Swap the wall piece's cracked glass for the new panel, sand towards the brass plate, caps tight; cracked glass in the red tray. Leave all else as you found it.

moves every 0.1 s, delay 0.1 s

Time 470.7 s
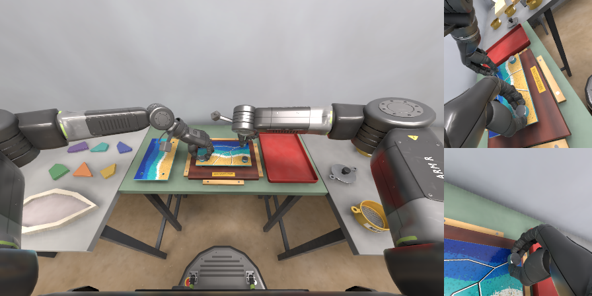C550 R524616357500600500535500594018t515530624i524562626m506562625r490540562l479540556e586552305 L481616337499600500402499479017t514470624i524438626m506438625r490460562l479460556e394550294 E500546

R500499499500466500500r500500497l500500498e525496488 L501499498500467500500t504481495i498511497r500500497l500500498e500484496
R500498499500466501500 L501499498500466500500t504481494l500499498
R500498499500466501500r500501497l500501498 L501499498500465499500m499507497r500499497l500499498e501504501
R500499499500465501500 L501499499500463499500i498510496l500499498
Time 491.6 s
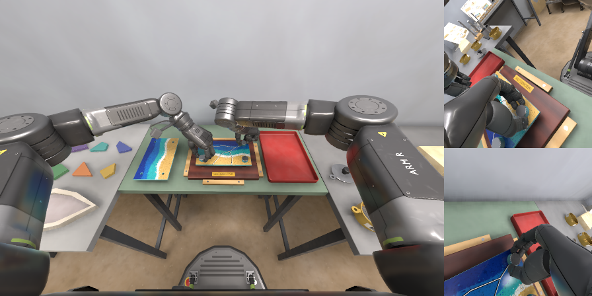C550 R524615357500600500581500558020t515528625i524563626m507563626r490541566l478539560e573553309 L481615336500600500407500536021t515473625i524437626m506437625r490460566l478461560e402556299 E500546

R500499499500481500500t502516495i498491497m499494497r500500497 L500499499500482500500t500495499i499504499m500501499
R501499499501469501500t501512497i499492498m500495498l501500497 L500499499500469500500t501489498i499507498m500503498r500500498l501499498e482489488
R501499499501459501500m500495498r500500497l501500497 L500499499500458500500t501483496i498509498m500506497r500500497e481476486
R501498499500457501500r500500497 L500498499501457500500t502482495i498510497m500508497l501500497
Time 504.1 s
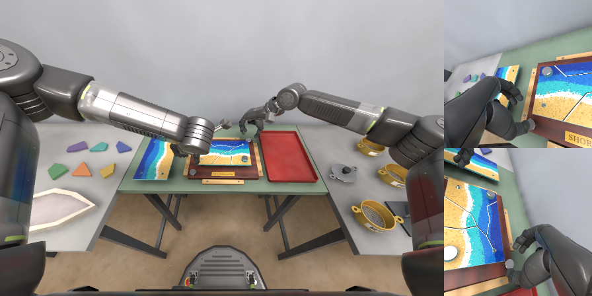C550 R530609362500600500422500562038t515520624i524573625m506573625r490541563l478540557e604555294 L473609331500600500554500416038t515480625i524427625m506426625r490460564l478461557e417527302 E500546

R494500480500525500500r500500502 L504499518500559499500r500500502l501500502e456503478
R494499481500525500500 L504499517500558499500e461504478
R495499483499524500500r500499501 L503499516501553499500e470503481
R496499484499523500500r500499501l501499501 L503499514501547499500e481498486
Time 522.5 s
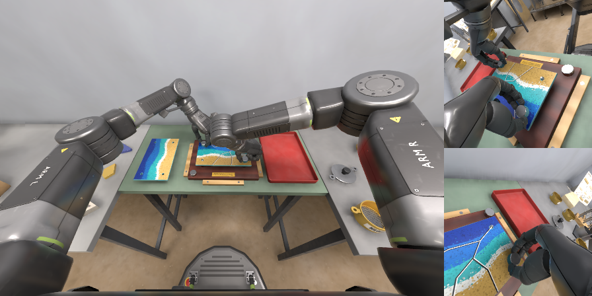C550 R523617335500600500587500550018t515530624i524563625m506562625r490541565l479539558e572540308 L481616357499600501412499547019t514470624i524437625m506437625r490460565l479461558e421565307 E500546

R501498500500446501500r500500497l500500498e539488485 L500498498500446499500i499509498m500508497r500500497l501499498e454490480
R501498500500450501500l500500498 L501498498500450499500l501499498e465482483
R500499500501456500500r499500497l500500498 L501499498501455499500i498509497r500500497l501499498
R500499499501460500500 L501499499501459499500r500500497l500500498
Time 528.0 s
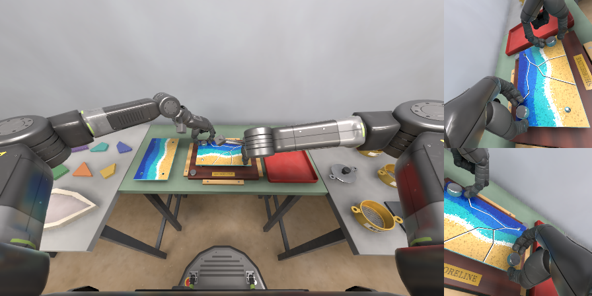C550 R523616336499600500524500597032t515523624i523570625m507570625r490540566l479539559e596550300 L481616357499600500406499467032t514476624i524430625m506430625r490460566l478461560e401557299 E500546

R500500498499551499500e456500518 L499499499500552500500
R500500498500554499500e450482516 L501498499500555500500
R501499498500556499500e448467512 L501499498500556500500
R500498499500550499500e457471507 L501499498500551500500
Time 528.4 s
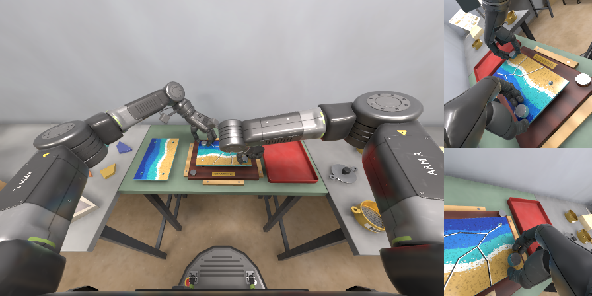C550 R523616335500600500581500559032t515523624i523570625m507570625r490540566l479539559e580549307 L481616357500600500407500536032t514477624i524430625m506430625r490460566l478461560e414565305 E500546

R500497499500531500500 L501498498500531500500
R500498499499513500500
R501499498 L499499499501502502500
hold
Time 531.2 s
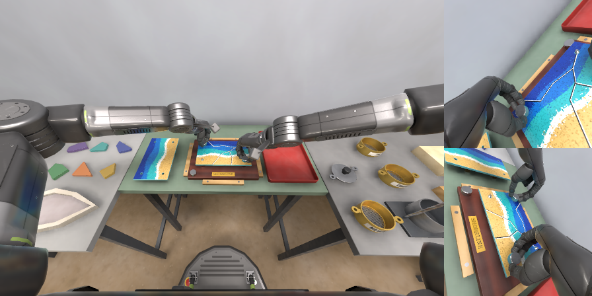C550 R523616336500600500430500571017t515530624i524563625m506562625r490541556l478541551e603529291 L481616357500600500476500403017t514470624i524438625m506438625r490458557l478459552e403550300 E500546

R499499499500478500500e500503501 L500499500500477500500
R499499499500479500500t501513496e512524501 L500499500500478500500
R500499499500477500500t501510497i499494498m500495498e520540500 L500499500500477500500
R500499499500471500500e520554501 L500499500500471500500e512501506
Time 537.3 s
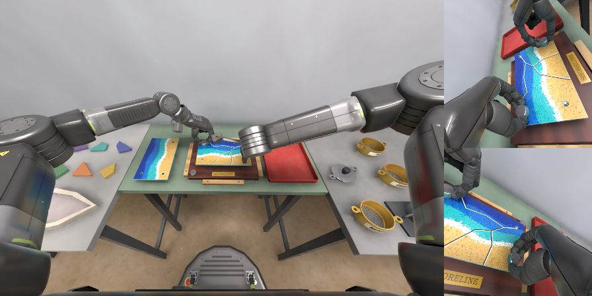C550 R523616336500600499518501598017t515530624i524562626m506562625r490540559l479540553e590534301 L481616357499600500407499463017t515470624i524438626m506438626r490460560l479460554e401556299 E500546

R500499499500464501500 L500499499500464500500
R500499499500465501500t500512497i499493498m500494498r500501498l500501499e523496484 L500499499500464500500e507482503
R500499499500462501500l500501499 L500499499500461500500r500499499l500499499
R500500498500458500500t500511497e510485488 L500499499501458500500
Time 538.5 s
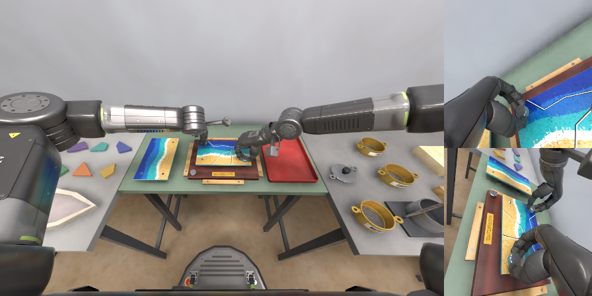C550 R523616336501600500409501542017t514529624i524562626m506562625r490543556l478542551e605533291 L481615357500600501514501401017t515470624i524438626m506438626r489458556l478458551e412548305 E500546

R500499498500458501500t501513497 L500499500500459500500
R500499498500452501500t501515496i498492498m500493497 L501499500500452500500e542507512
R499499498500454500500t501516495i498491497m500492496 L500499499500455500500
R499499498500471501500i498490497m500491496 L500499499500472501500
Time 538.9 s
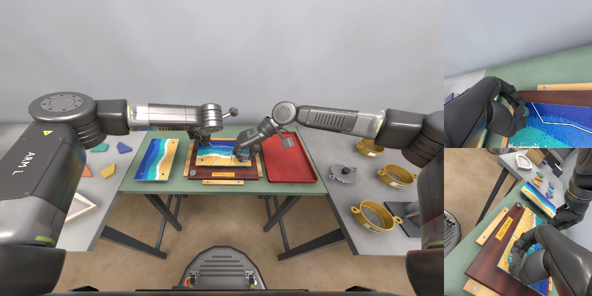C550 R523616336500600500401500489017t514530624i525562626m506562626r490543556l478542551e605552294 L481616357500600501564500423017t514471624i524439626m506439626r489458556l478458551e425550309 E500546

Rt502517495
Rt502515495i498492497m499493497
Rt502513497i498493498m499494498 Lt505482495i499509497r500499500
Rt502512497i499494498 Lt504485496i499508497m500506497
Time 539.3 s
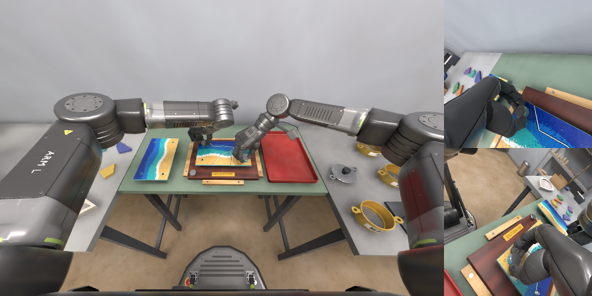C550 R523616335499600500407499464017t514530624i524561626m506562625r490543556l478542551e600555297 L480616357499600501581501441017t514471624i524439626m506438626r489458556l478458551e431552310 E500546

R500499499500501499500t501505499i500498499m501498499 L500499499500502499500t502494499i499503499m500503499
R500499499500503499500t500501500i501500500m501500500 L500499499500504499500t499500500i499500500m500499500r500501500
R500499499500510499500t500499500i500501500m501501500 L500499499500509500500t500501500i499499500m500499500
R500499499501517500500t500499500i500502500m500502500 L500499499500516500500t500502500i500498500m500498500
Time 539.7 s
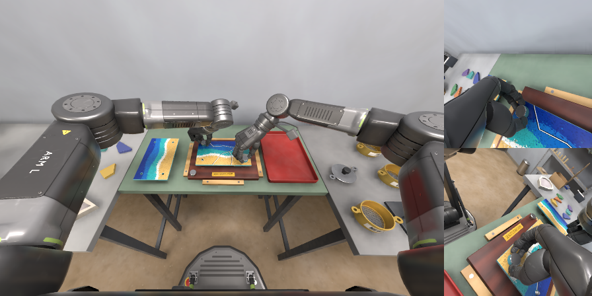C550 R523616335500600499406500467019t514528625i525562626m506562626r490543556l478542551e601554297 L481616357500600500578500438020t514472624i524437626m506437626r490458556l478458551e430551310 E500546

R500499499501529500500t500498500i500503500m500503500 L500499499500529500500t500502500i500498500m500498500e478492495
R500498499501541500500t500496500i500505500m500505500e520479484 L500499499500542500500t500505500i500495500m500496500
R500498499500545500500t501495500i499507500m500506500r500499502l500499501e515469486 L499498499500544500500i500493500m500493500r500502503l500500503
R499498499500539500500t501497500i499505500r500498506l501498505 L498498499500539500500t501502500i500495499m500495499r500501506l501502505
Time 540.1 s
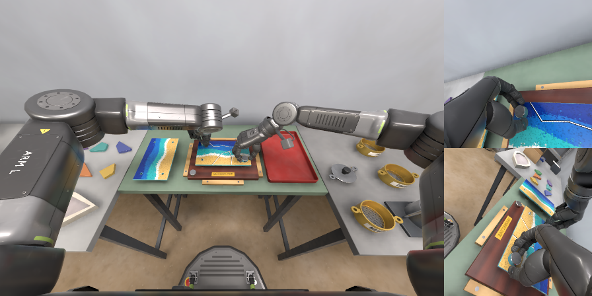C550 R523616336501600500400501510026t514525625i525566626m506567626r490543556l478542551e606550292 L481616357499600500545501411027t514475624i524434626m506434626r490458556l478458551e422549308 E500546

R499499499500533500500r500498505l500498504 L498499499500533500500r500501505l501502506
R499499499500531500500r501497505l501498506 L499499500500531500500l500501503
R499499498500531500500r501498503e500495499 L500500499500530499500m500501500r500500502l500500502
R499499498500531500500r500499503l501500504e505515499 L499499499500531499500r500500502l500500502e486502493
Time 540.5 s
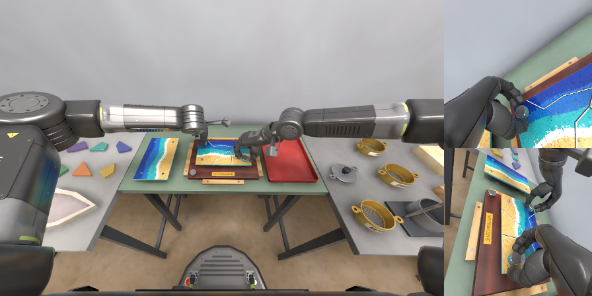C550 R523616335500600500415501553032t514523625i524570626m506570626r490540562l478539556e608539290 L481615357499600500501500400032t515476624i524430625m506429625r490460562l478460557e411548304 E500546

R500499499500533500500l500500502e504526501 L499499499500532500500
R500499500501534500500r500500502 L499499499500533500500r500500502
R500498501501536500500r500501501 L499498499500535499500r500500502l501501501e488491492
R499499500501537500500r500501501 L499499499499537500500
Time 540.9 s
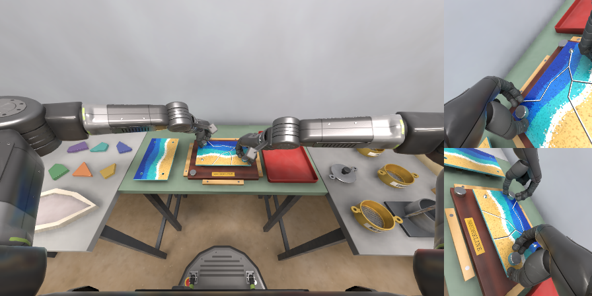C550 R523616336500600500446500584032t514523625i524570626m506570626r490539565l478539559e609545290 L481616357499600500458500409031t515476624i524430625m506430625r490460564l478460559e403548300 E500546

R499499500500537500500r500501501 L499498500500537500500
R499499499500536499500 L500499500500536499500r500500501
R500499499500536499500 L500499500500535499500e497526500
R499499499500537499500 L500499499500537500500e502539502
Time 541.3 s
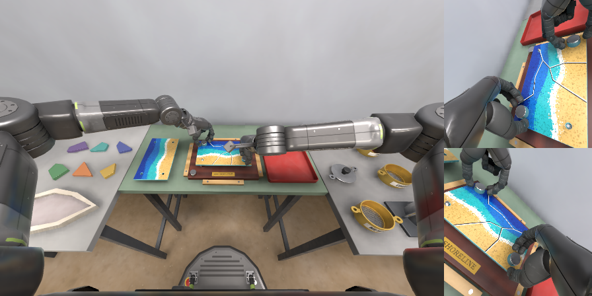C550 R523616336500600500493500600032t514523625i524570626m506570626r490540566l478539559e602549295 L481616358499600500420499440031t515476624i524430625m506430625r490460566l479461559e401547299 E500546

R500500499500541499500 L500499498500541500500e510548505
R499499499500545499500 L500499499500546500500
R500500498499550499500e457503519 L499500499500550500500
R500499498499553500500e453486516 L500498499500554500500
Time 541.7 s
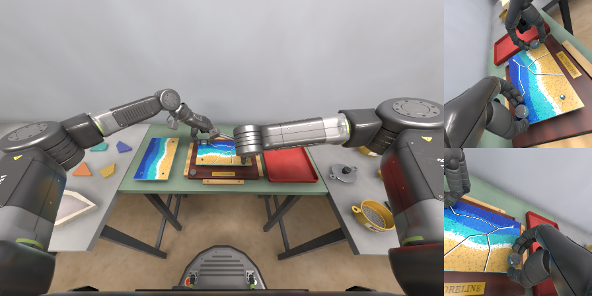C550 R523615336500600500548500588032t514523625i524570626m506570626r490540566l478539559e590551303 L481615357499600500400499492031t515476624i524430625m506430625r490460566l479461559e404562300 E500546

R501499499500555499500e448470513 L501498499500556500500
R500498499500556499500e450468509 L502499498500556500500
R500498499500540499500e468479504 L501499498500540500500
R500497499500519500500 L501497499501519501500
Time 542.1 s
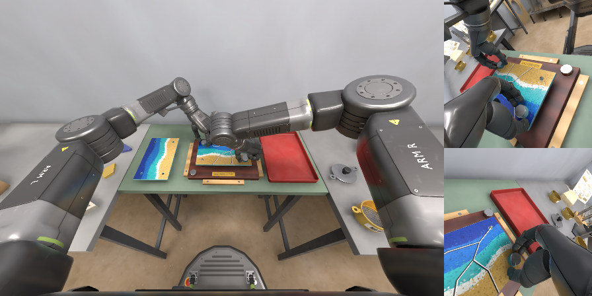C550 R523615335500600500594500534032t514523625i524570626m506570626r490540566l478539559e572542308 L481615357501600500421501561031t515476624i524430625m506430625r490460566l479461559e424564308 E500546

hold
L500499498
hold
hold
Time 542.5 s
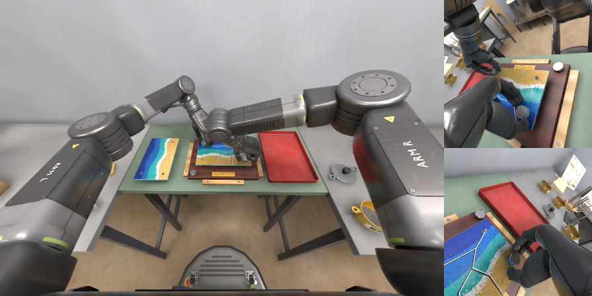C550 R523615335500600500597500525032t514523625i524570626m506570626r490540566l478539559e568541308 L481615357500600500427500568031t515476624i524430625m506430625r490460566l479461559e430563309 E500546

hold
Rt501503500i500497500m500497500 Lt500498500i500501500m500501500
Rt501506500i500494500m500494500 L500499499t500495500i500504500m500505500
Ri500494500 Lt500495500
R500499499500499500500t500505500i500494500m500494500 L500499499500499500500t500495500i500504500m500505500
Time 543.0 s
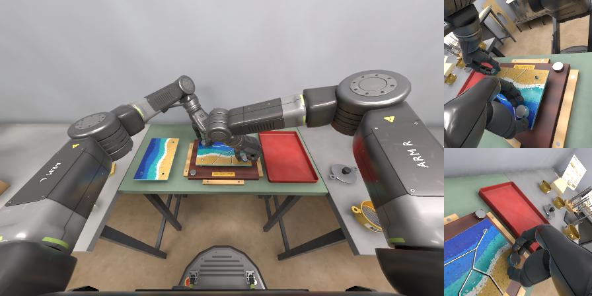C550 R523616335500600500597500525027t515526625i524568626m506568626r490540566l478539559e568541308 L481615357500600501426499568028t515474624i524431625m506432625r490460566l479461559e430563309 E500546

Rt500505500i500494500m500494500 L500499499500498500500t500495500i500504500m500505500
R501499499500497500500t500499500i500498500m500494500 L500499499500496500500t500501500i500504500m500505500
R501499499500490500500t500504499i499496499m500497499 L500499499500490500500t500501500i500504500m500500499
R500499499500481500500t501512497i499494498m500495497r500500498l501501498 L500499499500481500500t500495499i500501500m500502499
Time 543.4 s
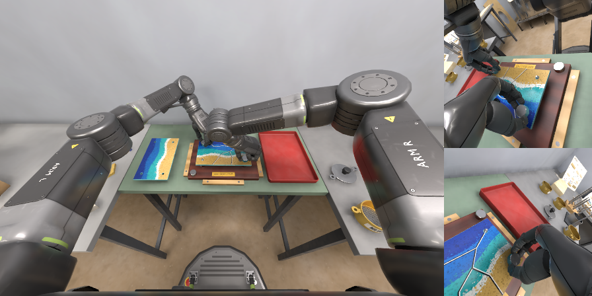C550 R523615335500600500596500527020t515528625i524563626m507562627r490540566l478539559e568541308 L481615357500600500425499566020t515471625i524436625m506437626r490460566l479461559e429563309 E500546

R499499499500466500500t501518494i499493497m499495496r500500497 L499500499500466500500t501487497i499502499m500504498r500500498l500500499
R500499499500453500500t500514496i499494498m500496498l501501497e527486491 L499499499500454500500t502482495i499505498m500507498r500500497l500500497e449502482
R500499499500446501500m500495498r500500497 L500499499501447499500t503486496l501500497
R501498499500446501500t500514496i499493498m500494497r500500497l500500498e540488485 L501499498501446499500t503485495i499508497m499508497r500500497e454488480
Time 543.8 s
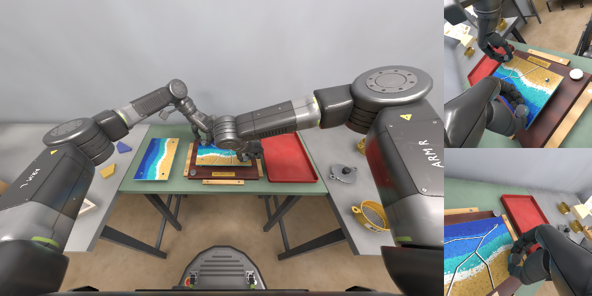C550 R523616335500600500577500564017t516530624i524562625m506562625r490540563l479540557e575538306 L481616357499600500405499530018t514469624i524435625m506437625r490460565l479461558e416564305 E500546

R501499499500451501500t501516495i499492497m500492496l500500498 L501499498501450499500t503484495i498509498m499509497r500500497l501499498
R501499499500456500500t501517495r500500497l500500498 L501498498500455499500i498508498l500500498e477476489
R501499499500459500500m500492497l500501498e534497483 L501498499500459499500r500500497l500500498
R501498499500462501500r500501497l500501498 L501498499500461499500m500507497l500500498
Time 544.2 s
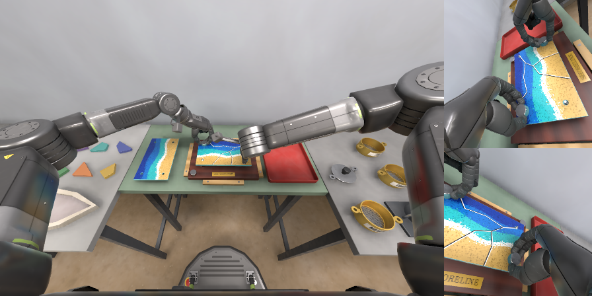C550 R523616336500600499519501598017t516530624i524562625m506562625r490540560l479540555e590535301 L481616358499600500407499463017t514469624i524436625m506438625r490460561l479460555e401559299 E500546

R500498499500463501500e528497483 L501499499501462500500r500499497l500499498e500478500
R500498499500463501500i498492498l500501498 L501499499500463500500
R500499499500460501500r499501498e518492485 L501499499500461500500r500499498l500499498
R500499499500457501500 L501499499500456500500
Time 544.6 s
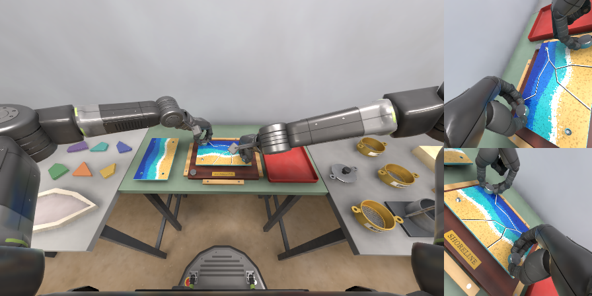C550 R523615336501600499469501595017t516530624i524562625m507562625r491541558l478541552e600533294 L480615357499600500436500423017t514469624i524436625m506438625r490459558l479460553e400550298 E500546

R500499499500460501500e497472492 L501499500501459500500
R500499499500468501500t500516495r500502499 L501499500501467500500r500499499l500499499
R500498500501476500500e491485500 L501499500501474500500
R500498500501479500500e506510500 L501499500500477500500
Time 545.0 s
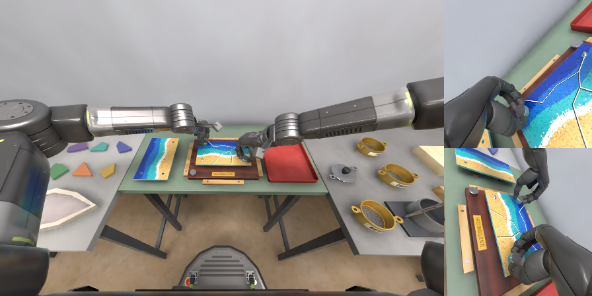C550 R523616336500600499425501567017t516531624i524562626m506563625r490542556l478542551e600525291 L480616357500600500483500401017t514470624i523437625m506439625r490459557l478459551e405550301 E500546

R500499500501478501500 L501499500500478501500t504482495m500506498r499499499
R500499500500476501500e521545500 L501499500499476501500
R499499500500470500500e519556501 L501499500500470500500e526501511
R499498499500464500500e512560503 L501499500500464500500
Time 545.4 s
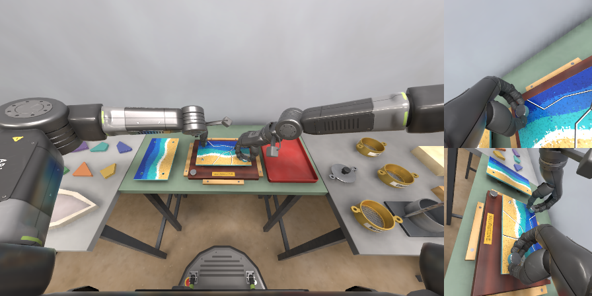C550 R523616336500600500409500542017t516530624i524562625m506562625r490543556l478542551e605533291 L481616357500600501513501401017t514470624i523437625m506438625r490458556l478458551e411551305 E500546

R500498499500458501500 L500499500500459500500
R500499499500452501500 L500499501499452500500
R499498499500454501500 L500499500500454500500e541508510
R499498499500470500500 L500499500500470501500
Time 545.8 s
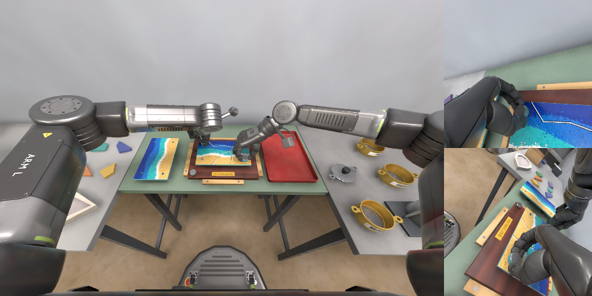C550 R523616336500600500400500490017t516530624i524562626m506562625r490543556l478542551e605552294 L481615358500600501562500421017t514470625i523437625m506438625r490458556l478458551e423552309 E500546

R499498499500488500500
hold
hold
hold
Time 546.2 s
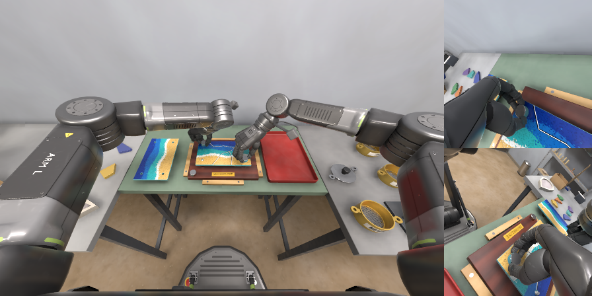C550 R523616336500600500407500464017t515530624i524562626m506562625r490543556l478542551e600555297 L481616357500600501580501440017t513470625i523437625m506438625r490458556l478458551e430554310 E500546

hold
Lt506482494m500507497r500499500
hold
R498498499
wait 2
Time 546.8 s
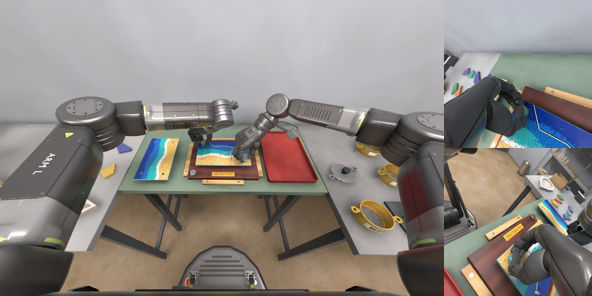C550 R523616336500600500407500464017t515530624i524562626m506562625r490543556l478542551e600555297 L481616357499600501580501440017t514470624i523437625m506438625r490457556l478458551e430554310 E500546

L499499499500500500500
hold
hold
hold
R499498499500502500500t500512497i499494498m500495498 L499499500499501500500t503487496i499505498m500505498
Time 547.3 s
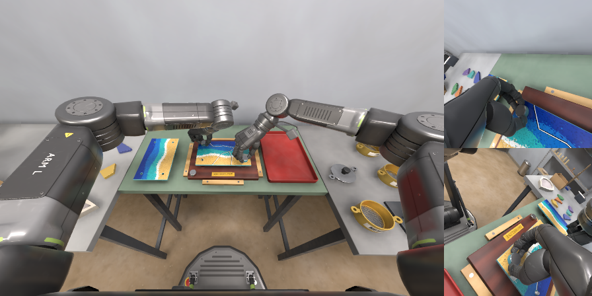C550 R523616336500600500407500464017t515530624i524562626m506562625r490543556l478542551e600555297 L481616357499600501580501440017t514469624i523437625m506438625r490457556l478458551e430554310 E500546

R499498499500505500500t500503499i500498499m500498499 L500499501499504500500t501496499i500502499m500501499
R499498499500511500500t500499500i500501500m500501500 L500499501499510500500t500501500i500499500m500499500
R499498499500518500500t500499500i500502500m500501500 L499499500499518500500t500501500i500498500m500499500
R499499499501531499500t500499500i500503500m500502500 L499499500499531500500t501501500i500497500m500498500
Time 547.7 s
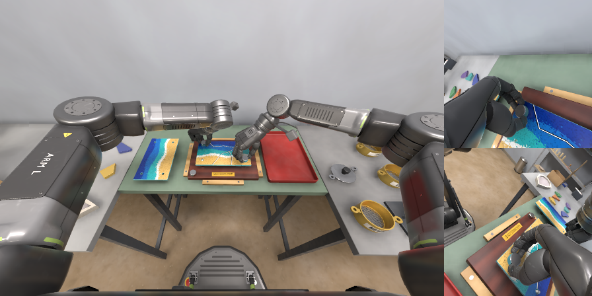C550 R523616336500600499404500471019t515528625i524562625m507563626r490543556l478542551e601554296 L481616358500600501576501435019t514471624i523436625m505437625r490457556l478458551e429553310 E500546

R500499499501542499500t501499500i500503500m500503500e518475485 L499499499499542500500t501502500i500497500m500498500e466492491
R500498499501542500500t501495500i500506500m500506500r500499502l500499501 L499498498500542500500t500505500i500495501m500494500r500501502l500501501
R499498499500537501500r500498504l501498503e506468492 L498498498500537500500t500505500i500497501r500502503l501502503
R499499499500533500500t500497500r500497505l501497504 L498499498500533500500t500503500i500498500m501496500r501503505l501502506
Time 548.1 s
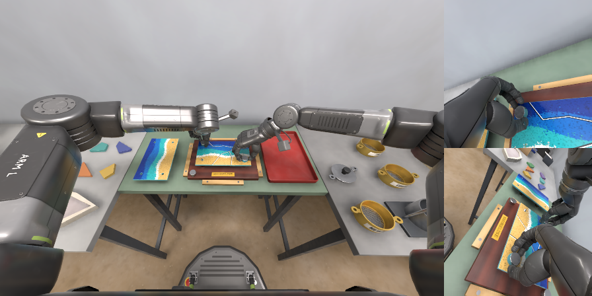C550 R523616336501600500402501519025t515526625i524566625m507566626r490543556l478542551e607547291 L481616358499600500537500407026t515474625i523433625m505434625r490457556l478458551e417551307 E500546

R499499498500531500500t499500500r500499506l501499505e498479498 L499500499500531500500r500501506l500500504e475497489
R499499498500531500500e503500498 L499499499500531499500t500499500r500500504l500501503
R500500498499532500500r500500504l500500503e506519499 L500499499500532499500i500499500r500500504l500500502e485499492
R500500499500534500500e503527502 L500500499500533500500r500500502
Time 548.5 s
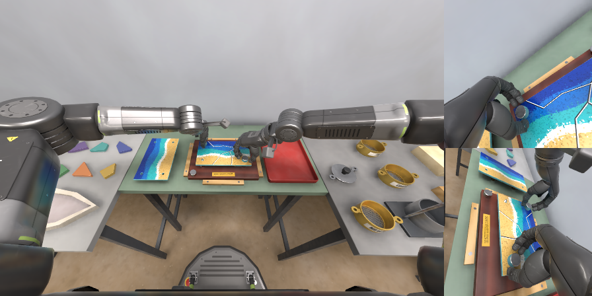C550 R523616336501600500416500554031t515523625i524570625m507570626r490541562l479539556e608539290 L481616358499600500500500400032t515477625i523431625m506430625r490460562l478460556e408550303 E500546

R500498500501535500500r500500502l500500502 L500498499500534500500r500500502l501500502
R500498501501536500500r500500502 L498499499499535500500r500500502e489493493
R499498500501537500500 L498499499499537500500
R498499499500538500500 L499498500500537499500l500500501
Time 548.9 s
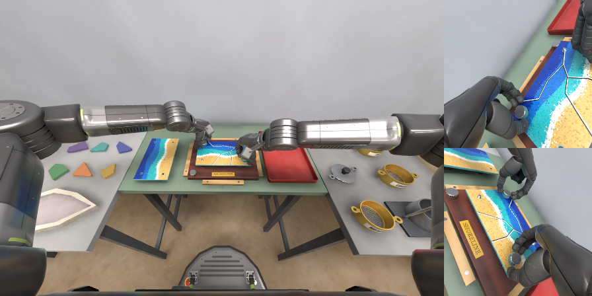C550 R523616336500600500454500589031t515524625i524570625m507570626r490541565l479539559e608547291 L481616357499600500450499413031t515476625i523430625m506430625r490459565l479461559e401549299 E500546

R499500499500538499500 L500498500500537499500
R500499499500537499500e472502519 L500498500501537499500
R500499499500539499500 L500499499500539500500e506538503
R500499499500543499500 L500499498500543500500e515545507
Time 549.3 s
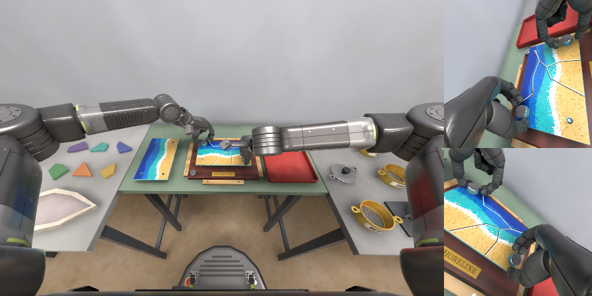C550 R523616336500600500502500600031t515524625i524570625m507570626r490541566l479539559e599550298 L481616358499600500415499448031t515476625i523430625m506430625r490460566l479461559e400551299 E500546

R499499499500546499500 L499500498500547500500
R500500499499551499500e457501518 L500500499500552500500
R500500499499554500500e451484516 L501499499500554500500
R500499499500556499500e448467512 L502499499500557500500
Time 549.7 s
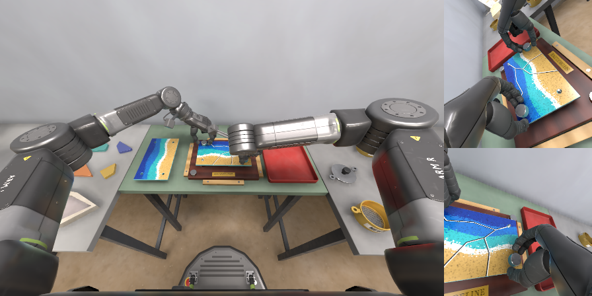C550 R523616336500600500560500580031t515524625i524570625m507570626r490541566l479539559e585551305 L481616358499600500400499507031t515476625i523430625m506430625r490460566l479461559e409565303 E500546

R501498498500551499500e455470507 L501499498500552500500
R500496499500534499500 L501497498500534500500
hold
hold
